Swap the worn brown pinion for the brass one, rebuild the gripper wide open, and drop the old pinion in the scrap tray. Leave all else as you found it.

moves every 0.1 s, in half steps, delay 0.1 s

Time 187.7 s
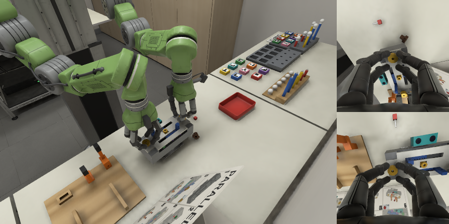C544 R473620339500600500570500571012t519486647i518514646m482514647r482486647e407578375 L503620366500600500560500420011t518514646i518487647m482486646r482514646e462573431

R498498501500388500500 L498498501500390500500
R498498501500388500500 L498498501501390502500
R498498501498388501500 L498498501500390500500
R498498501498388501500 L498498501500390500500
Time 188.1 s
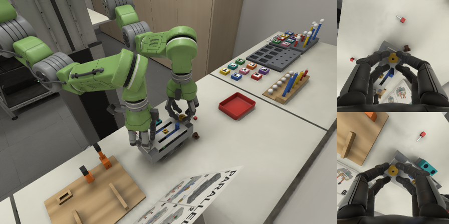C544 R473620339500600500498500600012t519486647i518514646m482514647r482486647e407576375 L503620366500600500599500485011t518514646i518486647m482486646r482514646e463576430

R497500503500388500500 L498498501500390500500
R498498501500388500500 L499498503500390500500
R498498501500388500500 L499500503500390500500
R498498501500388500500e498480501 L498500501501390502500
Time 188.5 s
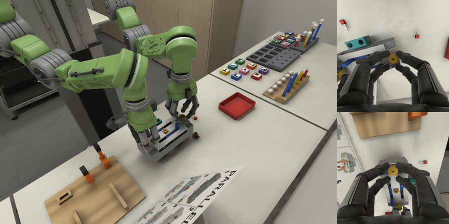C544 R473620339500600500427500568012t519486647i518514646m482514647r482486647e406573375 L503620367501600500581500559011t518514646i518486647m482486646r482514646e463579429

R497500503500388500500 L500498500499390503500
R498498501499388498500 L500498500500388500500
R498498501499388498500 L498498501500390500500
R498498501500388500500 L496498502500390500500
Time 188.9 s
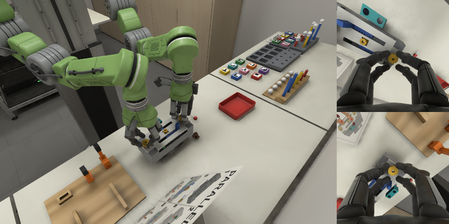C544 R473620339500600500400500496012t519486647i518514646m482514647r482486647e405570376 L503620366500600500515500599011t518514646i518486647m482486646r482514646e464581428

R498498501500388500500 L497498503500390500500
R498498501500388500500 L499498503500390500500
R496500502500388500500 L498498501500390500500
R499500503500394500500 L498500501500394500500
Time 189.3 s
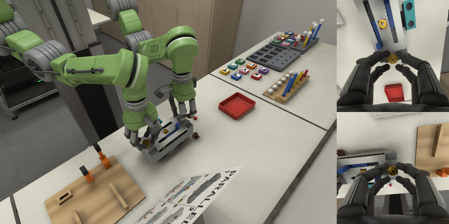C544 R473620339500600500433500426012t519486647i518514646m482514647r482486647e405567376 L503620366500600500441500581011t518514646i518486647m482486646r482514646e464583428

R498508501500418500500 L498510501500418500500
R498516501500446500500 L498516501500446500500
R498514501500472500500 L498514501500472500500
R498506501
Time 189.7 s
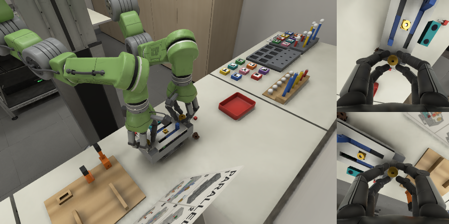C544 R473622339500600500471500404012t519486647i518514646m482514647r482486647e405566376 L503623366500600500412500548011t518514646i518486647m482486646r482514646e464585428

L499498503
hold
Rt500503500i500498500m500497500r500503500 Lt500498500i500503500m500502500r500498500
Rt500505500i500496500m500494500r500505500 Lt500496500i500505500m500504500r500496500
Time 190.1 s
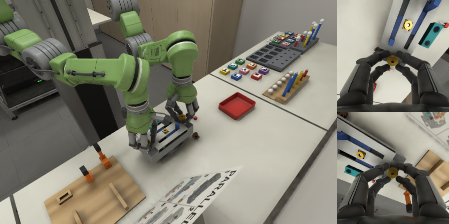C544 R473623339500600500471500404011t519487647i518513646m482514647r482487647e405566376 L503623366500600500412500547010t518513646i518487647m482486646r482514646e464585428

Rt500505500i500496500r500505500 Lt500496500i500505500m500504500r500496500
Rt500505500i500495500m500494500r500505500 Lt500496500i500505500m500504500r500495500
Rt500505500i500495500m500494500r500505500 Lt500496500i500505500m500504500r500495500
Rt500504500i500495500r500505500 Lt500496500i500505500m500505500r500495500
